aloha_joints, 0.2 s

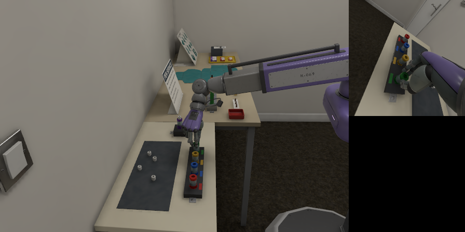R joints -2 78 117 38 -74 -89, 636 127 65, -1 -1 -100, 16 99 -1, 19, tips 14 30 122, 24 64 123, 6 64 123, -8 28 65, -17 31 56. Torso joints 697. Base. Camera 423 1030 671, 28 -84 -46, -96 -29 -6
[-0.027, 1.354, 0.117, 0.657, -1.287, -1.545, 0.20, 0.014, 0.030, 0.122, 0.024, 0.064, 0.123, 0.006, 0.064, 0.123, -0.008, 0.028, 0.065, -0.017, 0.031, 0.056, 0.697, 0.000, 0.000, 0.000]

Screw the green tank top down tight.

[-0.058, 1.330, 0.064, 0.582, -0.953, -1.094, 0.04, 0.016, 0.045, 0.117, 0.022, 0.056, 0.121, 0.005, 0.057, 0.120, -0.008, 0.028, 0.063, -0.017, 0.031, 0.057, 0.697, 0.000, 0.000, 0.000]
